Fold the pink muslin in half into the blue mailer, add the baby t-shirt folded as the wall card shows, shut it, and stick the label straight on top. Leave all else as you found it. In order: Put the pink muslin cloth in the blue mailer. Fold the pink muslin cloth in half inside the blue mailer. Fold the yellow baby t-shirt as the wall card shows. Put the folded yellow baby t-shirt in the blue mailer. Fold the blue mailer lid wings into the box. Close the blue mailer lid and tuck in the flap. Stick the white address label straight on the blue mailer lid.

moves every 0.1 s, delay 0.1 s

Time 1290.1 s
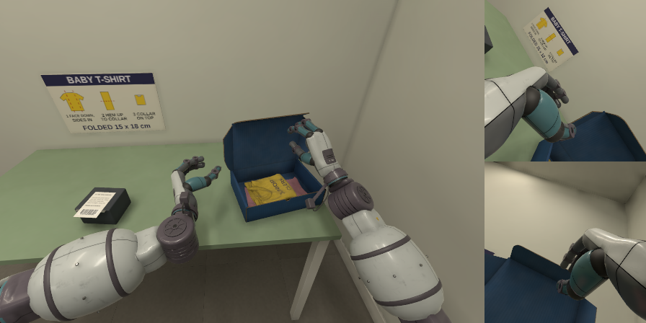C534 R542580403460518590493402517027t522535653i530582654m506582654e609642255 L473596386557500582582501443050t522477653i530407655m506407655e369601270 E495535

R502501500499500502500t500496500i500504500m500504500 Li500501500m500501500
R506501500498499504500t500492500i500507500m500507500 Lt500495499i500504499m500503499
R510502501496498507500t500491500i500508500m500508500 Lt500499500i500502500m500502500
R513503502494498509500t500494500 Lt500496500i500503500m500502500
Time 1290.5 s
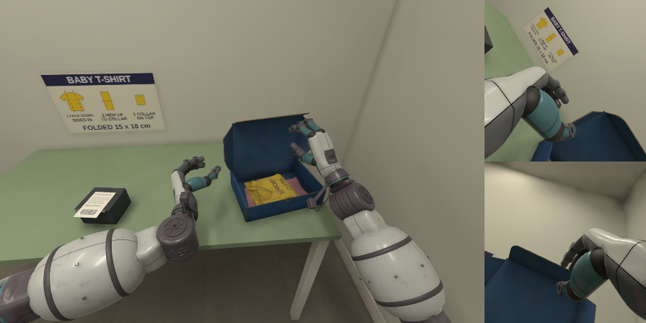C534 R545581403457519589498402520040t521528653i530588654m506588654e610642255 L473596386557500582582501443045t522474653i530409654m506409654e369601270 E495535

R514504503492498511500 L501500501t500490499i500506499m500503499
R516504503492498512500 Lt499500500i499500500m500501500
R516504503492498513500 L501499502t500503500i500498500m500499500
R516504504492498513500 L501499502
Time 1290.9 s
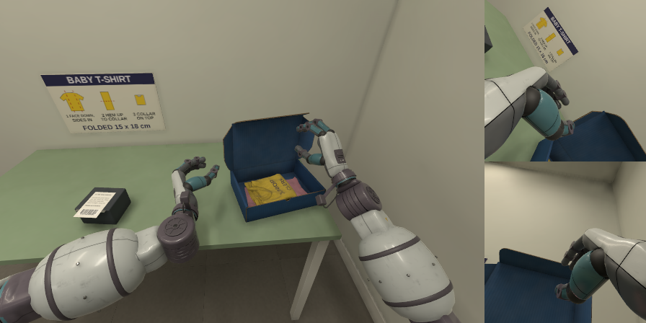C534 R551583404451521585514406531045t521525653i530590654m506591654e613640253 L473596386557500582582501443041t521472653i530411654m506410654e369601270 E495535

R516503505492498513500 L501499503m500499500
R516504505492498513500 L501500503
R516505505491498512500 L501500503
R516505505491497512500e516490500 L501500503
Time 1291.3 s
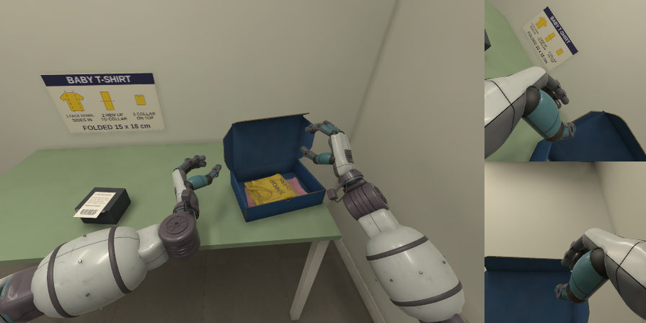C534 R557584406444521580530415543045t521525653i530590654m506591654e617638253 L474596388557500582582500443045t522474653i530410654m506409654e370602271 E495535

R515504506492497513500e514491501 L502499504
R515504506492498513500 L502499504
R514504506492498512500 L502499504
R515504506492498512500 L502499504
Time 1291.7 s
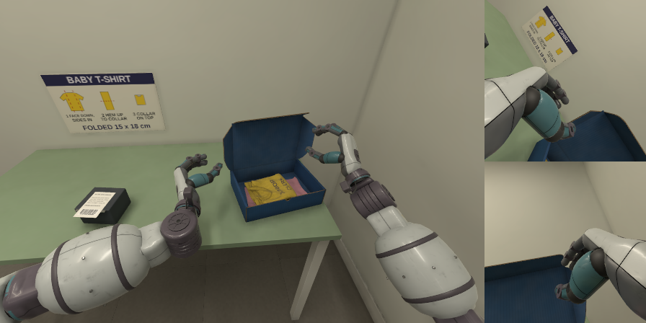C534 R563586408437520575542427554045t521525653i530590654m506591654e623634253 L474595389557500582582500443045t522474653i530410654m506409654e371602272 E495535

R515504507492498513500 L502499504
R515504507492498513500 L502499505
R514504507491498512500 L503499505
R514505507491498512500 L503499505
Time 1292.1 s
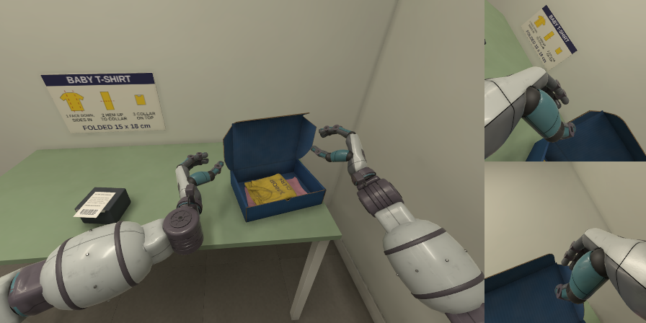C534 R569588411431517571552443564045t521525653i530590654m506591654e628630254 L475595391557500582582500443045t522474653i530410654m506409654e372602274 E495535

R515504507492498513500 L503499505
R514505507492498513500 L502499505
R513504508492498512500 L502498505
R514504508491497512500 L502498505
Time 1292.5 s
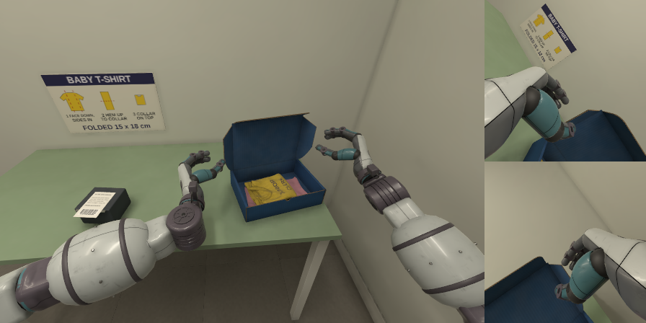C534 R574589414426512567559462571045t521525653i530590654m506591654e633626255 L476594393557500582582501443045t522474653i530410654m506409654e373602275 E495535

R515504508491497513500 L503499505499499500500
R516504509492498513500 L504499506
R515506510492498512500 L505498507500498500500
R514504512492498512500 L504498508500498500500e509499509
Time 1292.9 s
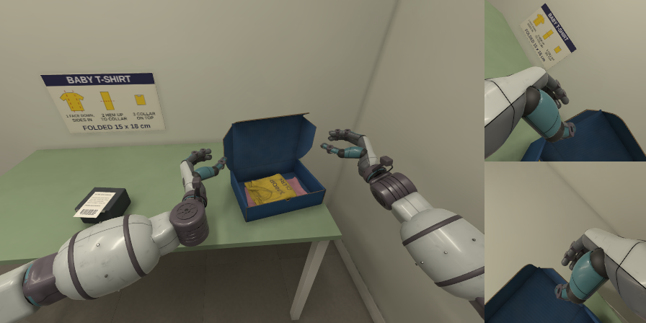C534 R580591418422505563561482577045t521525653i530590654m506591654e639619257 L478594396555500583583500445045t522474653i530410654m506409654e376602278 E495535

R511504513492498512500 L505498509500498500500e509499510
R506504514492498511500 L505498510500498500500e510500510
R495502517495498507500 L505499510e510501509
R486500518 L504497509
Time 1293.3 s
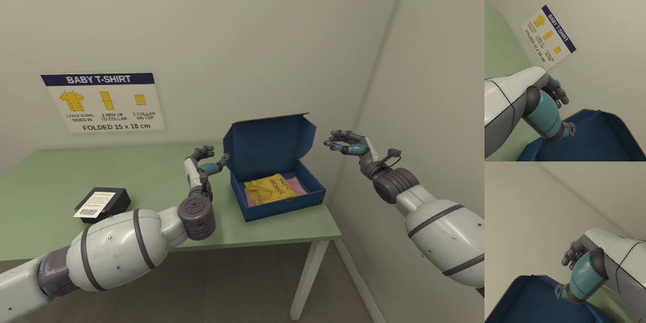C534 R582592424420499560560499580045t521525653i530590654m506591654e642612263 L480593400553500585585500447045t522474653i530410654m506409654e379602281 E495535

R481501516e486504518 L504498508
R483501513e487505514 L503498506
R490499507
hold
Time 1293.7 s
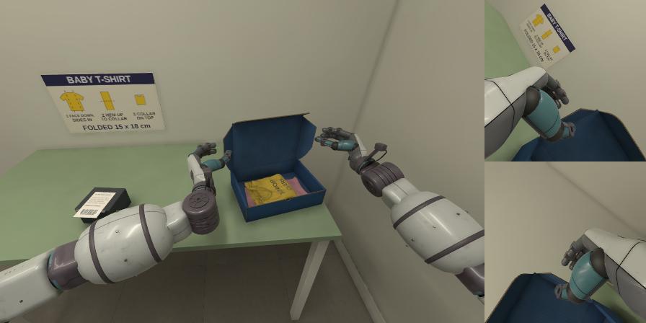C534 R576592429420500560560500580045t521525653i530590654m506591654e637614268 L481592402553500585585500447045t522474653i530410654m506409654e381602283 E495535

hold
L500500500
R499501501t500502500i500499500m500499500 L500501501t500499500i500501500m500502500
R496501503t500505500i500496500m500496500 L502501504t500495500i500504500m500505500
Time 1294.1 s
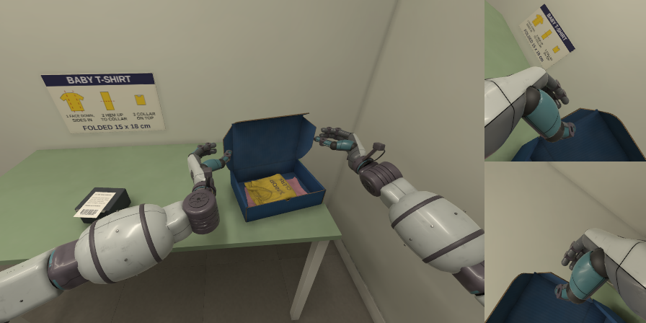C534 R576592429420500560560499580045t521525653i530590654m506591654e637614269 L481592402553500585585500447045t522474653i530410654m506409654e381602283 E495535

R493500505 L505500507
R491500507t500504500i500496500m500496500 L507500509i500504500m500505500
R491500507t500503500i500496500m500496500 L507500509t500497500i500504500m500505500
R491500507t500503500i500496500m500496500 L507500508t500497500i500504500m500505500
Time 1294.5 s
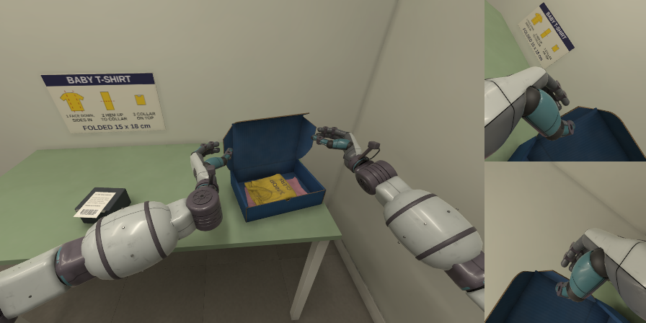C534 R572592432420500560560500580034t522531653i530585654m506585654e634615271 L483593406553500585585500447034t522469653i530415654m506416654e384602285 E495535

R491499506t500503500i500496500m500496500 L506500508t500497500i500504500m500505500
R490500506t500503500i500496500m500496500 L506501508t500497500i500504500m500505500
R491500506t500503500i500496500m500496500 L506500508t499497500i500504500m500505500
R495500504t500503500i500496500m500496500 L504500505t499496500i500504500m500505500
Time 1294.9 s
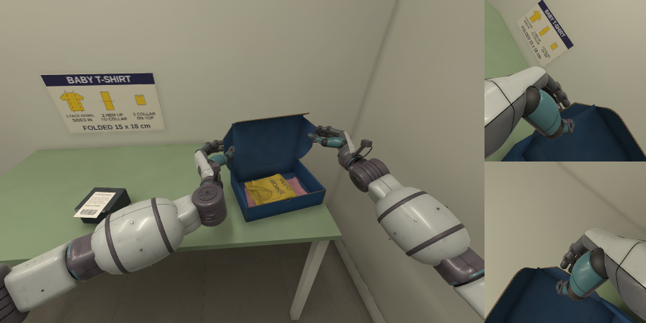C534 R569592434420500560560499580026t522534653i530580654m506580654e631617274 L486593409553500585585500447025t522466653i530420654m506422655e387603288 E495535

Rt500504500i500496500m500496500 Lt500496500i500504500m500501500
R500500500i500496500m500496500 Lt500496500i500504500m500499500
Rt499504500i500496500m500496500 Lt500496500i500504500
Rt499504500i500496500m500496500 Lt500496500i500504500
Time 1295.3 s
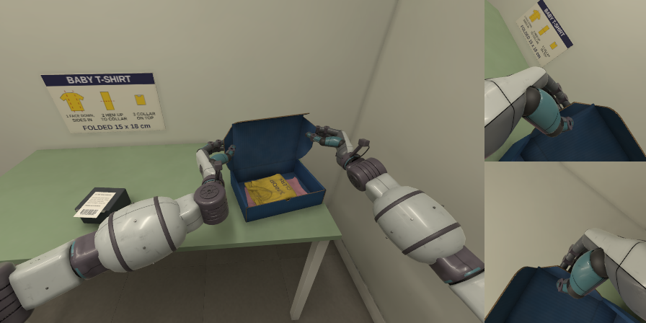C534 R568592435420500560560499580018t522538653i530576654m506576654e630617275 L486593410553500585585500447018t521462653i530424655m506423655e388603288 E495535

Rt500504500i500496500m500496500 Lt500496500i500499500
Rt500504500i500496500m500496500 Lt500496500
Rt500504500i500495500m500495500 Lt500496500i500498500
Rt500504500i500495500m500495500 Lt500496500
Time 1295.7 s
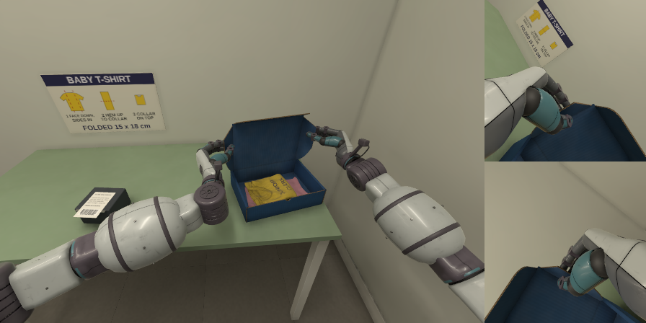C534 R568592435420500560560499580007t521543653i530570655m506571654e630617275 L486593410553500585585500447013t522456653i530424655m506423655e388603288 E495535

Rt500504500i500495500m500495500 Lt500496500
Rt500504500i500495500m500499500 Lt500496500
Rt500501500i500499500 Lt500497500
Rt500504498i499497498m500498498 Lt500497500
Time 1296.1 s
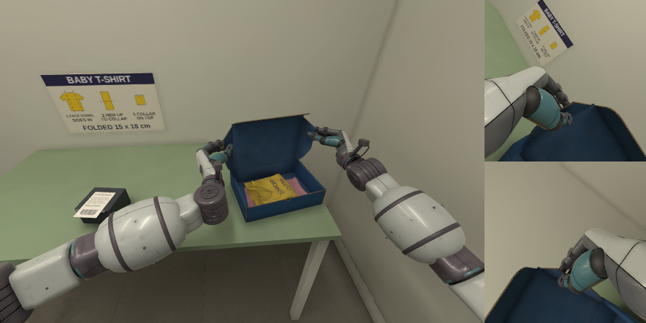C534 R568592435420500560560499580002t521545654i530567655m506568655e630617275 L486593410553500585585500447008t522452653i530424655m506423655e388603288 E495535

Rt501508497i499495497m500497498 Lm500501500
Rt501509497 Lt500498499i500503499m500502499
Ri500495498 Lt500495498i500505499m500503499
Lt499501500i500501500m500501500
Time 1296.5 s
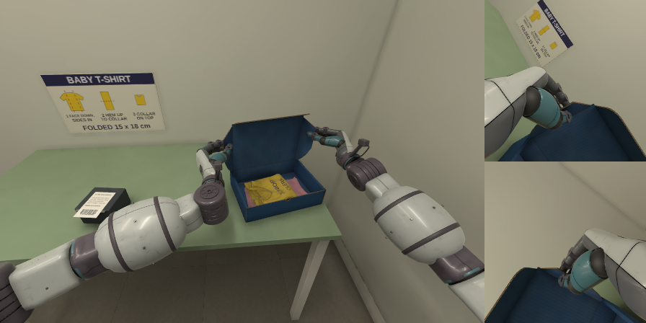C534 R568592435420500560560499580000t521547653i530566654m506567654e630617275 L486593410553500585585500447003t522448652i530426654m506424654e388603288 E495535

Lt499500501i500498501m500504501
Lt499505501
Lm500502500
Lt500498499i500503499m500500499
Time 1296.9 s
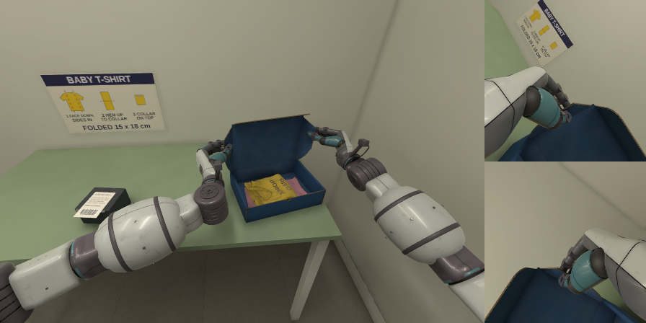C534 R568592435420500560560499580000t521547653i530566654m506567654e630617275 L486593410553500585585500447006t521452653i530424655m506427655e388603288 E495535

Lt501493498i500505498m500501498
Lt501490497i500507498
Lt501493498m500502499
hold
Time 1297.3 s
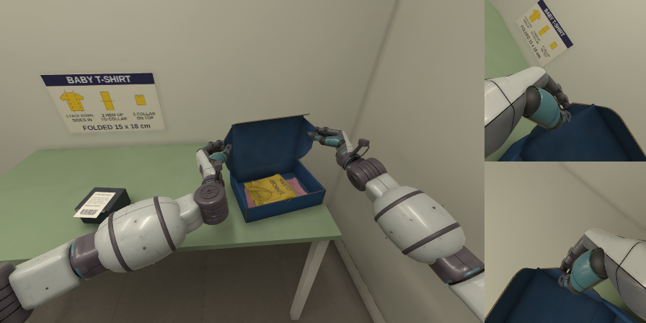C534 R568592435420500560560499580000t521547653i530566654m506567654e630617275 L486593410553500585585500447000t521448652i530428654m506427654e388603288 E495535

hold
R499500499500501500500 L500500500500499500500
R498500497500503500500 L499500501
R496500495500504500500 L499500501500499500500
R495500494499505500500 L498500501500499500500
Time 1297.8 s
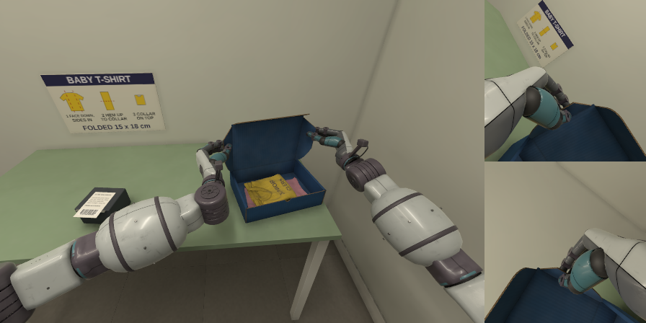C534 R568592434422500562562500578000t521547653i530567654m506567654e626621273 L486593410552500585585500448000t522448652i530428654m506427654e388603288 E495535

R494500493500506500500 L497500500500498500500
R494501492500507500500 L497500501
R493500492500507500500 L497500501500498500500e500498502
R493500492500507500500e472522493 L496500501
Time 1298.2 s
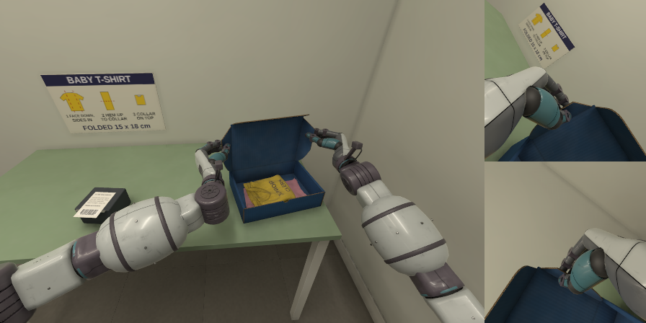C534 R566592431428501569569500572000t521547653i530567654m506567654e615631270 L484593410550500587587500450000t522447652i530428654m506427654e388603288 E495535

R492500492500507500500 L497500501500498500500
R492500492500507500500 L497500501
R492501492500507500500 L497500501500498500500
R492500492500507500500 L496500502
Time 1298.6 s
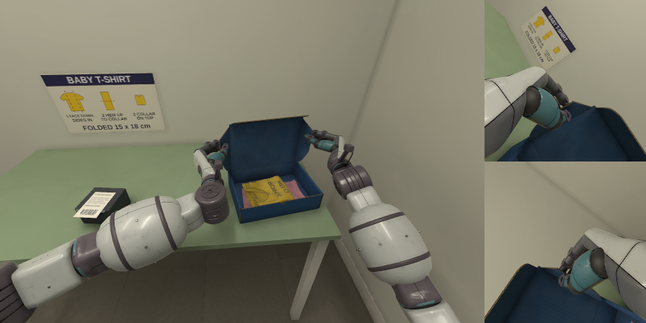C534 R564592428435501576576500565000t521547653i530567654m506568654e604639268 L483593411548500588588500452000t522447652i530428654m506427654e388603289 E495535

R492501492500507500500 L497500502500498500500
R492501492501507500500 L497500501
R492500493501507500500 L497500501500498500500
R491500493500507500500 L497500501
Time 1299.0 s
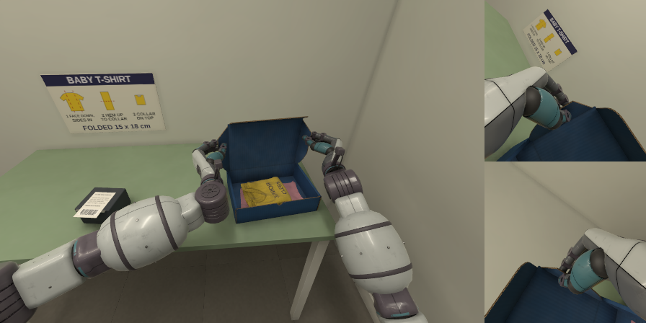C534 R562592425442500582582500558000t522547653i530567654m506568654e593645266 L482593411546500589589500454000t522447652i530428654m506427654e389603289 E495535

R491500493500507500500 L497500501500498500500
R491501492500507500500 L497500501
R491501493500507500500e471509496 L497500502500498500500
R491500493500507500500e476506497 L497500502
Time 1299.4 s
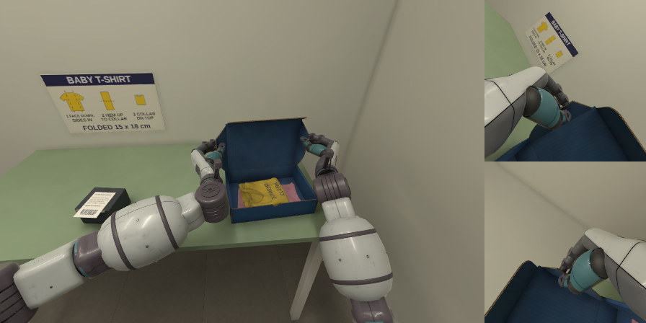C534 R559592422452501588588500548000t522547653i530567654m506568654e577650263 L480593411543500590590500457000t522447652i530428654m506427654e389604289 E495535

R491500494500506500500e481504497 L498500502500499500500
R492500495500506500500e484503497 L498500501500499500500
R494501496500505500500e491502498 L498500501
R495500497e497501499 L499500501500499500500
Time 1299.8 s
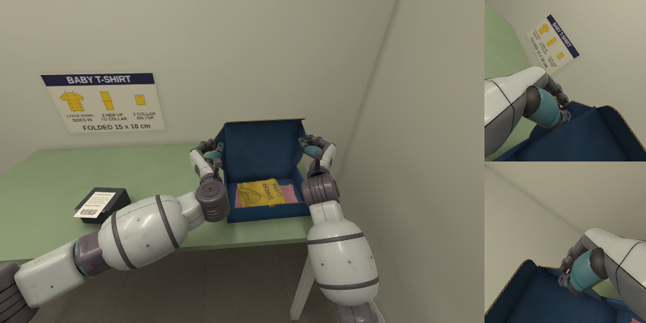C534 R557592420459501591591500541000t522547653i530567654m506568654e571651262 L479593412542500591591500458000t522447652i530428654m506427654e389604289 E495535

R496500498500501500500e500501500
Re501500500
R499500500
hold
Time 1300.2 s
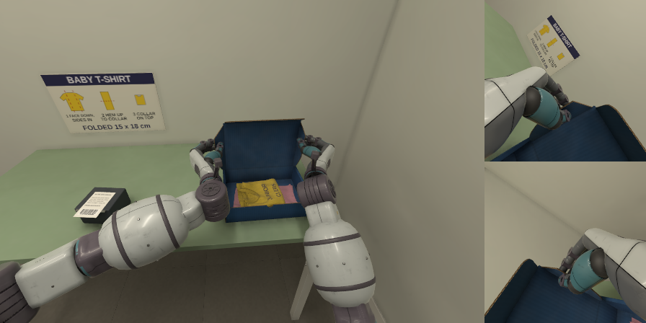C534 R556592419461501592592500539000t522547653i530567654m506568654e570651262 L479593412541500591591500459000t522447652i530428654m506427654e389604289 E495535

hold
R500501500e505500500 L502500499500499500500
R500501500501500501500e510499500 L503501499500498499500t500496498i499505498m500503499
R500502499e512498499 L505502498500497499500
R500502499e512498499 L506502498500496500500
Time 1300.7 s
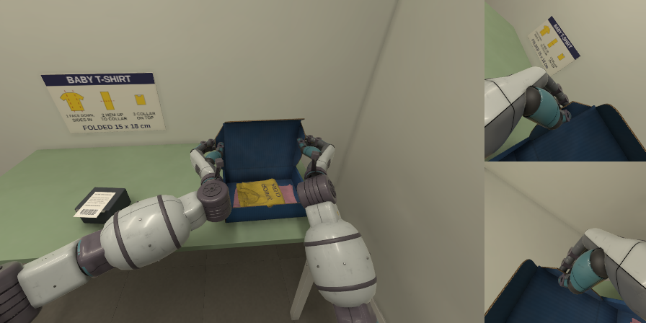C534 R556592419461500592592500539000t522547653i530567654m506568654e572651262 L479592412540500592592500460000t522447652i530428654m506427654e391604289 E495535

Re512498500 L507502498500496500500
R500502500500500500500e512498501 L508502499500495500500
Re507498501 L508501499500495500500
R499501501500501500500 L508501499500495500500
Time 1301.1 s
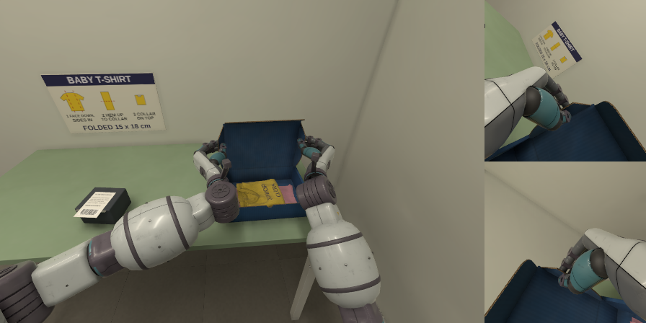C534 R556593419461499592592500539000t522547653i530567654m506568654e577651262 L481593411535500594594499465000t521448652i529428653m505427654e395606291 E495535

Re504499502 L507501499500495500500
Re510497502 L507501500499495500500
R500501501t499507498i500494498m500498500 L508501500499495500500
R499501501500500500500 L508501500500495500500
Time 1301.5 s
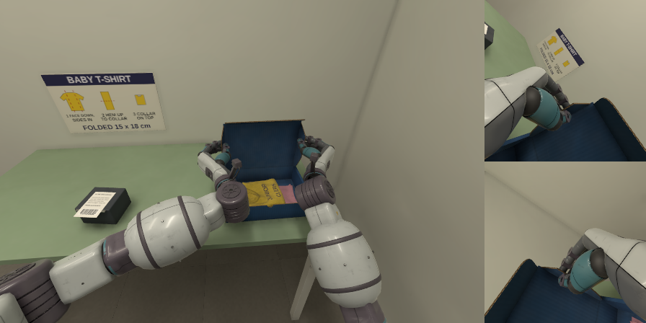C534 R556593419462499593593500538000t522547653i530567654m506568654e579650263 L484593411527500596596499473000t521448652i529428653m505427654e403608294 E495535

L509501500500495500500
R498501500500501500500 L508501501500495500500e515501508
L508501502
L507501502500498500500
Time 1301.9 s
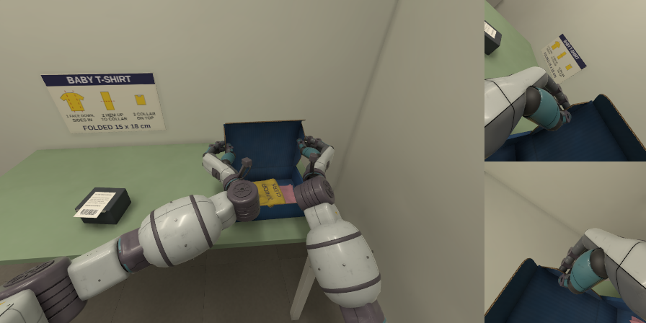C534 R556592419463499593593500537000t521547653i530567654m506568655e578650263 L486593411520500598598499480001t521449652i529428653m505427654e408609296 E495535

R499500501 L505500501
hold
hold
hold
